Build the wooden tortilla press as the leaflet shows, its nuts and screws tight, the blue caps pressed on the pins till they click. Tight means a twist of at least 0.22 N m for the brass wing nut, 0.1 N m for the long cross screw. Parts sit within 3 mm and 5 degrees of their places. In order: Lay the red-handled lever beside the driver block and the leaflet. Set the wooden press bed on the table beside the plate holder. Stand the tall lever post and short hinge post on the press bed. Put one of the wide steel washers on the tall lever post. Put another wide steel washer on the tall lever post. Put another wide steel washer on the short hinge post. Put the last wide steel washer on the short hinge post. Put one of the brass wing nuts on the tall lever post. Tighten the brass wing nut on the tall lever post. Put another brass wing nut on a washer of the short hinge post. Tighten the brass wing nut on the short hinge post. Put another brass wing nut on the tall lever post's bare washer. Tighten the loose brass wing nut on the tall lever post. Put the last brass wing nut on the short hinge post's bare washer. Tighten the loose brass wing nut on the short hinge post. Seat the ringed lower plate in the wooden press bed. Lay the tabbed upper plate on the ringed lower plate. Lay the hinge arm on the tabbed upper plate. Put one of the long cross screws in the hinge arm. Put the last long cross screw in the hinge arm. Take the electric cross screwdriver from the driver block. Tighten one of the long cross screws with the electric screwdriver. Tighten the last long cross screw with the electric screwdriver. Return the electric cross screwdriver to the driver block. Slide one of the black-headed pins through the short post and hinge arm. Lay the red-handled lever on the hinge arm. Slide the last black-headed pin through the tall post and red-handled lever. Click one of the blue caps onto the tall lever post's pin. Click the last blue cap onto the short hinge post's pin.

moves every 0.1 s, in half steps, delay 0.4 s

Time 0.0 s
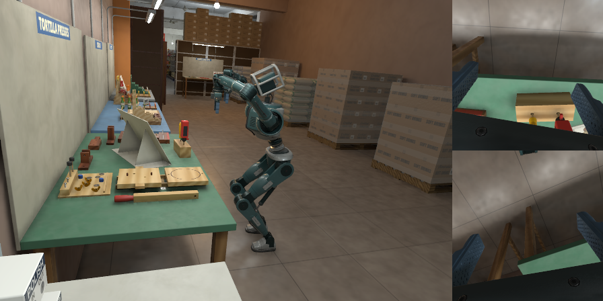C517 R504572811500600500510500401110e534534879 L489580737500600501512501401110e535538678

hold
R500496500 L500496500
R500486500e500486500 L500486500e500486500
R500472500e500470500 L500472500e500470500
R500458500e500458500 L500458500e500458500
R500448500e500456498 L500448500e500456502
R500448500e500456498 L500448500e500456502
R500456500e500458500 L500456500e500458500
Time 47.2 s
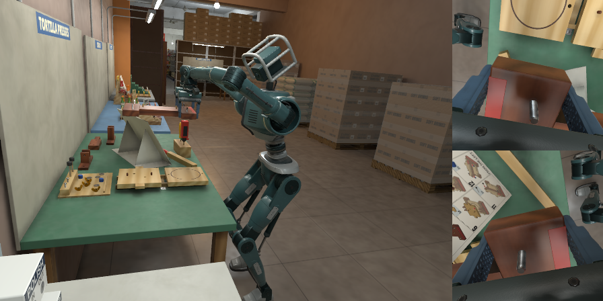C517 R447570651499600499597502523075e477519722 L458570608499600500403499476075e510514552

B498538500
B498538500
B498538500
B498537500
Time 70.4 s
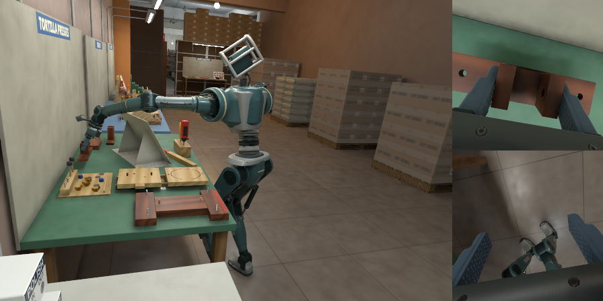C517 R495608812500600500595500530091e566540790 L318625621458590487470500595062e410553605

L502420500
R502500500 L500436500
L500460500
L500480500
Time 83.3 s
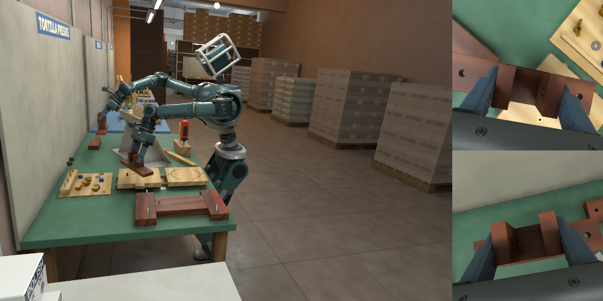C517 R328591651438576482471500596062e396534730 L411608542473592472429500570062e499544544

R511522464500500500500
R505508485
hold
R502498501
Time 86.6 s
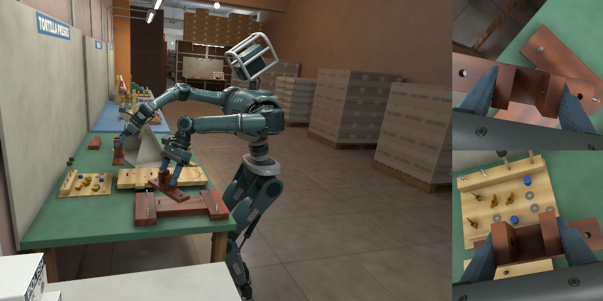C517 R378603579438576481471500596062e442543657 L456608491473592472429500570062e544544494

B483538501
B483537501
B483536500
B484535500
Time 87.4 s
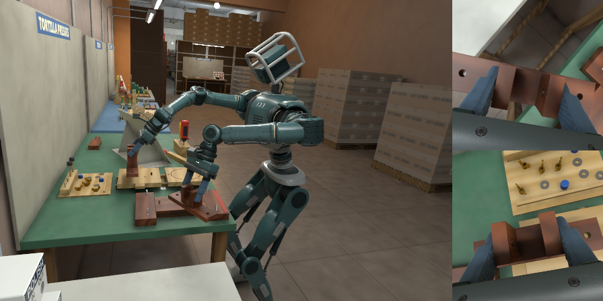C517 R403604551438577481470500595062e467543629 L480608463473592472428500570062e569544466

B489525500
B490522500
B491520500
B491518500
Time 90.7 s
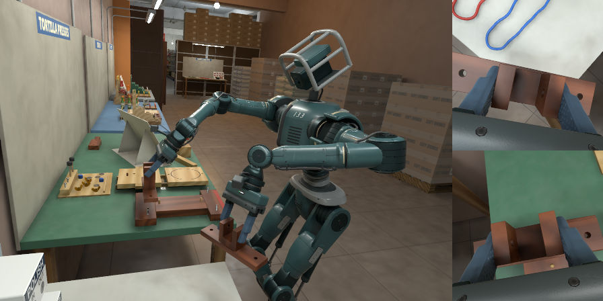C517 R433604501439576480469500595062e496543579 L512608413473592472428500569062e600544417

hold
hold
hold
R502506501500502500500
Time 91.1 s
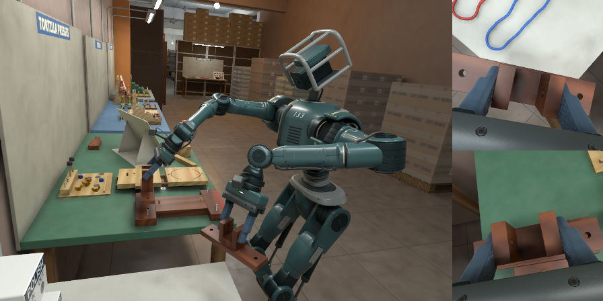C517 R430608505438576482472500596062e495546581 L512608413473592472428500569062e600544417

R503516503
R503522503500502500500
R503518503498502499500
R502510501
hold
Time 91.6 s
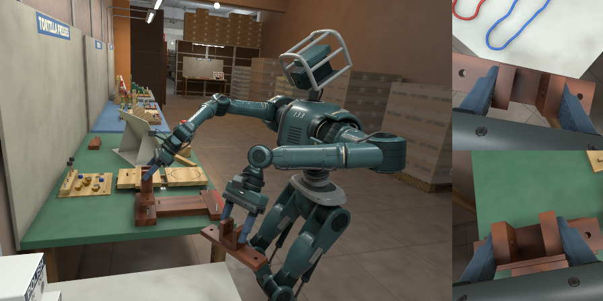C517 R430609506438576482472500596062e495546581 L512608413473592472428500569062e600544417

hold
hold
R502502501
R502506501
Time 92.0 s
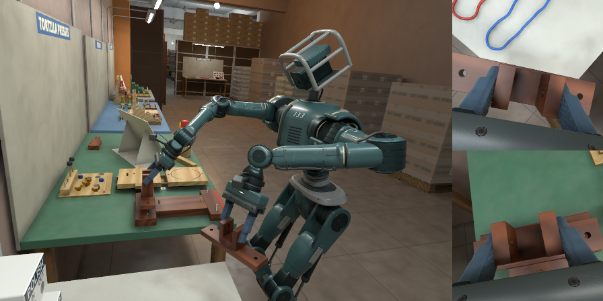C517 R430613506438576482474501596062e495548581 L512608413473592472428500569062e600544417

R500510500
R500510500
R500510500502500501500
R502514501
R499510502
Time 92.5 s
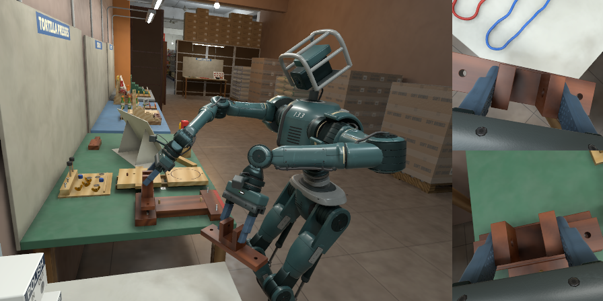C517 R430615506438576482474501596062e495549581 L512608413473592472428500569062e600544417

R501508503
R501510503
R501512503
R499512502
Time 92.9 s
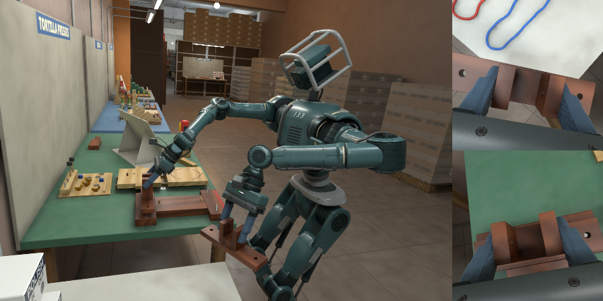C517 R430617506438576483473500596062e495550580 L512608413473592472428500569062e600544417

R499510502
R499510502
R501508503
hold
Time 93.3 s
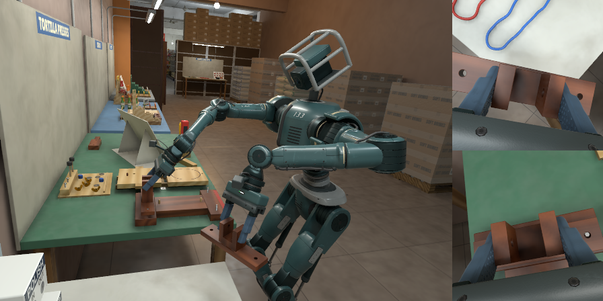C517 R430620506438576482473500596062e495552580 L512608413473592472428500569062e600544417

hold
R500500500500500500500
hold
hold
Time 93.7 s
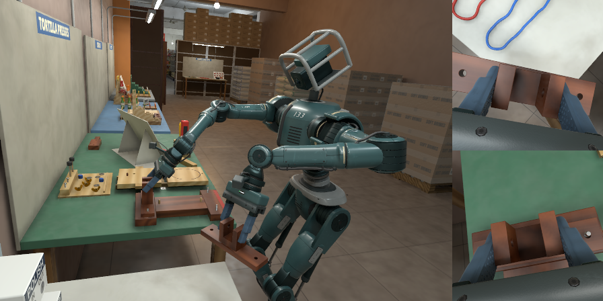C517 R430621506438576482473500596062e495553580 L512608413473592472428500569062e600544417

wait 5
R500500500500500500520 L497500516500502500500
L495500534500504500500
L492500558500508500500
R502498501 L487500580500512500500
R506494502 L484500596500514500500
R513488506 L484502602502514501500e455482509
R523476507 L484502604501514503500e448480513
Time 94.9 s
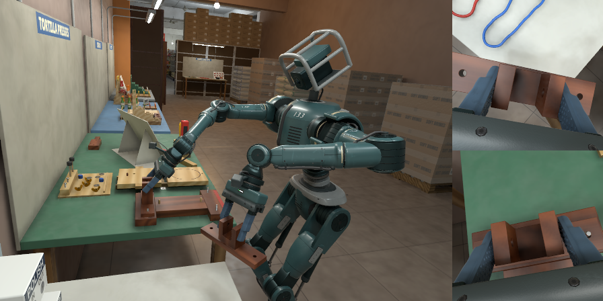C517 R430621506438576482473500596073e495553580 L511608416473592472429500570062e599544417

R532462510 L483502606499516502500e440480517
R536456511 L483502606500516500500
R535456509 L483500606502516501500
R527466507 L483502606501514503500
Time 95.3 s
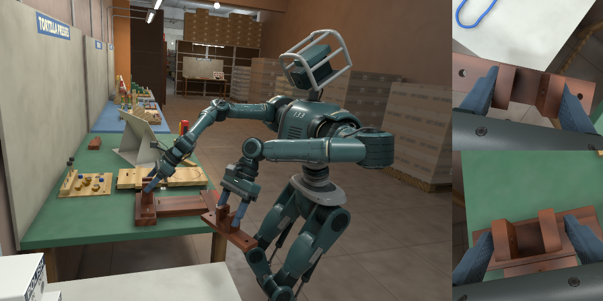C517 R432620506438576483473500596082e495551581 L508608435470592475436500576062e591542419

R519476506 L484504604499514502500e425484537
R508478502 L484502602499516502500e425480545
R502466501 L483500606499516502500
R502446501 L483500606499514502500
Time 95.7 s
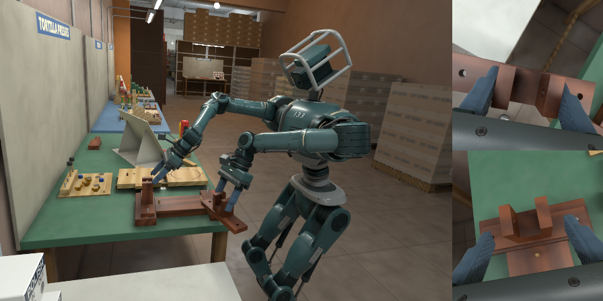C517 R439611509437576482473500596082e494544586 L504608458466592479445499583062e578538423

R502428501 L484502604499514502500
R500418500 L484502604499516502500
R500420500 L484502604499516502500e436494568
R500436500 L482502603499514502500
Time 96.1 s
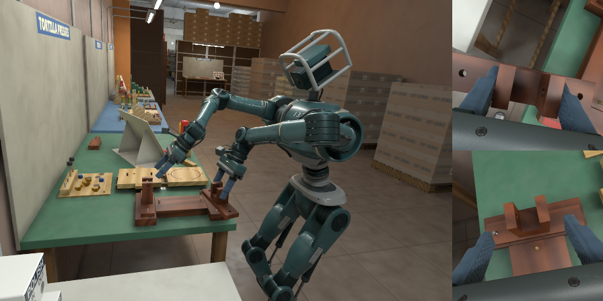C517 R441605509438576482473500596082e494540588 L500609481463591482454499589062e561535432

R500458500 L484504598499514502500
R500482500 L488514584499512502500
L490524566501510503500
R500500500 L494528540
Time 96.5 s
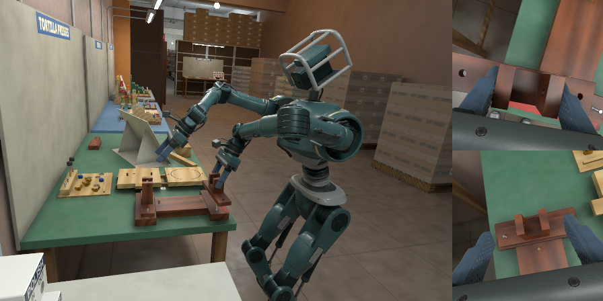C517 R441589509438576482473500596082e496532590 L496610503460590485464499593062e546535446

L497524516499502502500
L501514504
R501500498
hold
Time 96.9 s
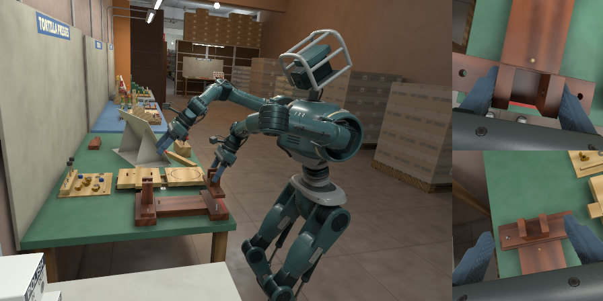C517 R441583509438576483473500596082e496530591 L493613521457590488473499596062e536537460

hold
L502504501
L506510502e498498506
L514520502500498500500
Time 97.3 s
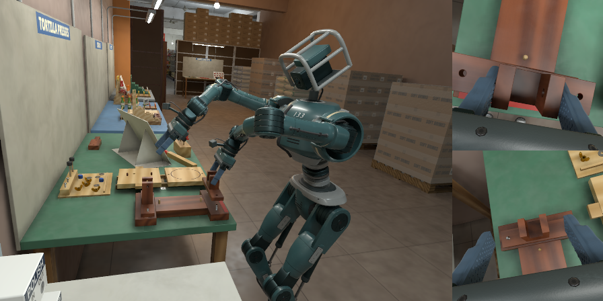C517 R441583509438576483473500596082e496530591 L493616524457589488473499596062e534540462

L516524503
L514520502500498500500
L510514501
L506508500
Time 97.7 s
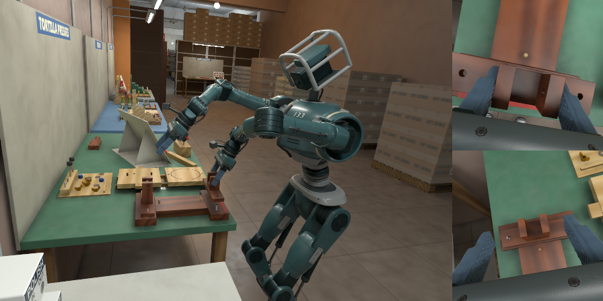C517 R441584509438576483473500596082e496530591 L494618524457589489473499596062e534540463

hold
hold
hold
L500500500
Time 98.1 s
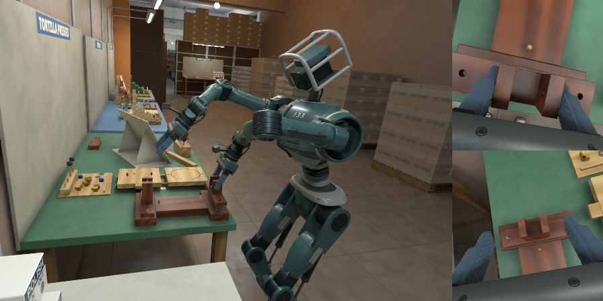C517 R441583509438576483473500596082e496530591 L496622524457589488472499596062e533542463

L500506500
L500510500
L500512500
L500500500500500500500
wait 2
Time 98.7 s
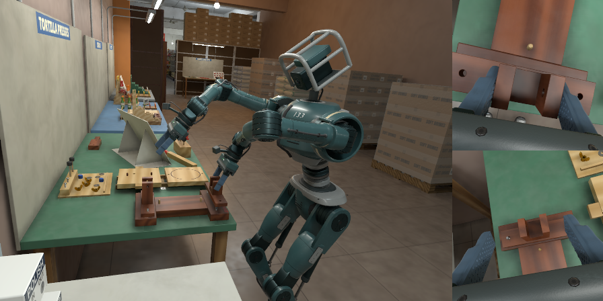C517 R441583509438576483473500596082e496530591 L497623524457589488472499596062e533543463

hold
hold
hold
L500500500503500499500
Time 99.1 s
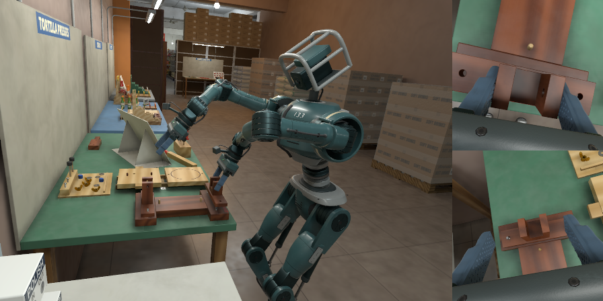C517 R441584509438576483473500596082e496530591 L497623524457589487472500596062e533543464

hold
L499502502
L501502503
L501504503
L502504501
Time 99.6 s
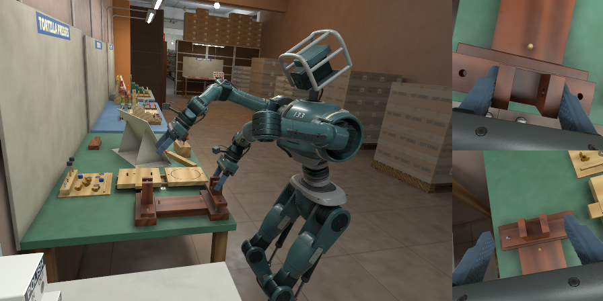C517 R441583509438576483473500596082e496530591 L497623524457589488472500596062e533543464

hold
L503504499
L501504498
hold
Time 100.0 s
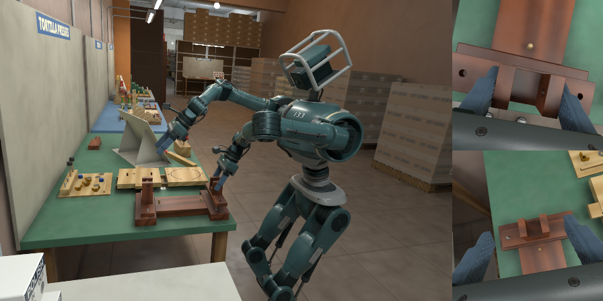C517 R441583509438576483473500596082e496530591 L497623524457589487472500596062e533543464

L499504497
hold
L498504499
hold
L497504501
L499504502
hold
L500504500
hold
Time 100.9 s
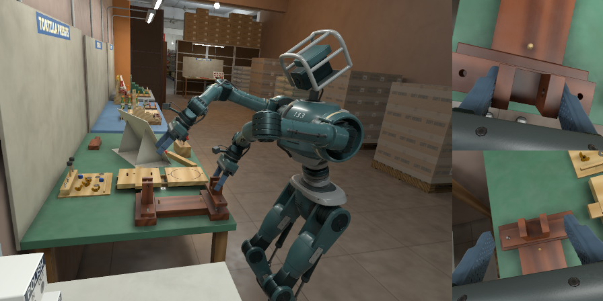C517 R441583509438576483473500596082e496530591 L497623524457589487472500596062e533543464

hold
L500506500
L500510500
L500516500
L500520500
L498500499501500498500
hold
L498500499
hold
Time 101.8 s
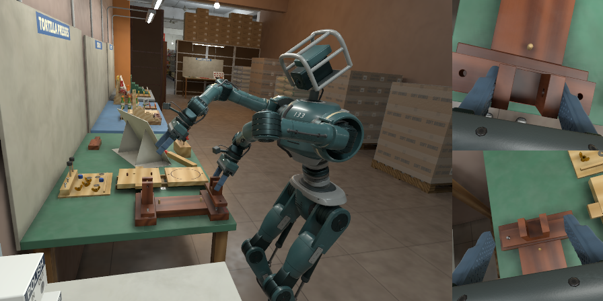C517 R441583509438576483473500596082e496530591 L497623524456589487472500596062e533543464

hold
hold
L501502503502500501500
hold
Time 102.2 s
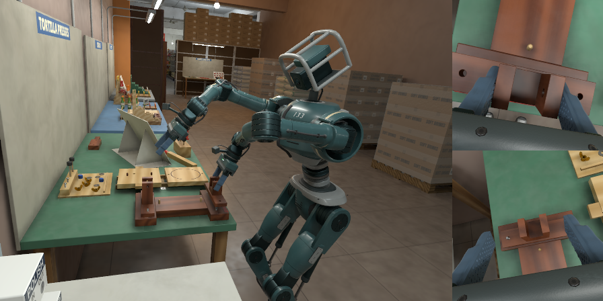C517 R441584509438576483473500596082e496530591 L496623524457589487472500596062e533543464

L503502503
hold
L502504501
L503504499
L501504496
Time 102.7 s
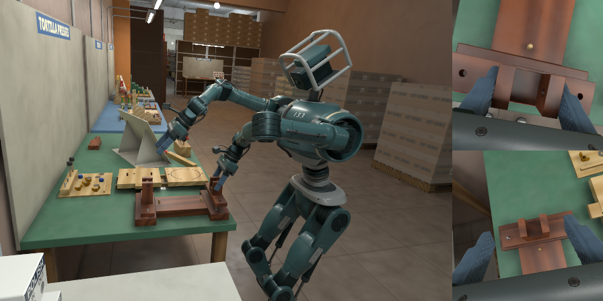C517 R441583509438576483473500596082e496530591 L497623524457589487472500596062e533543464

L499504496
L497504495
hold
L494504498
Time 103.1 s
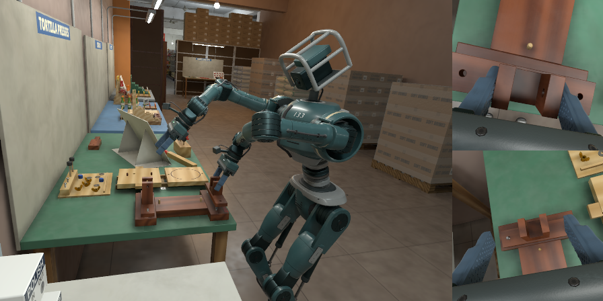C517 R441583509438576483473500596082e496530591 L497623525456589487472500596062e533543464

hold
L496504501
L497504503
L499504504
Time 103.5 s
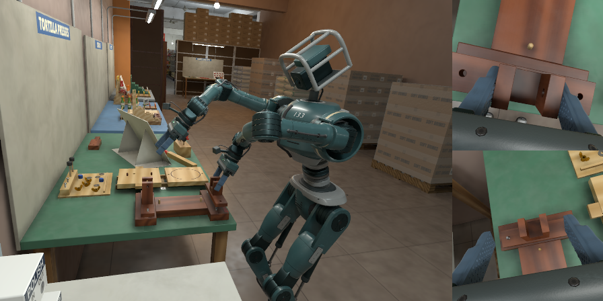C517 R441583509438576483473500596082e496530591 L497623524457589487472500596062e533543464

hold
L502504501
hold
hold
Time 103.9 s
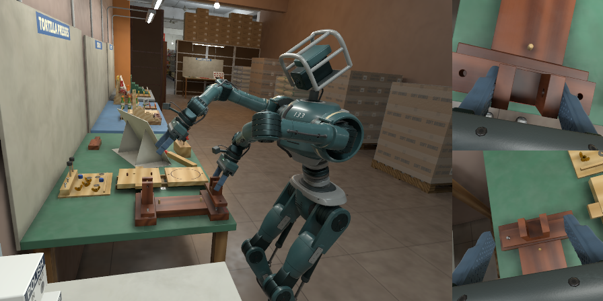C517 R441583509438576483473500596082e496530591 L497623524457589487472500596062e533543464

L500504500
L500510500
L500514500
L500518500
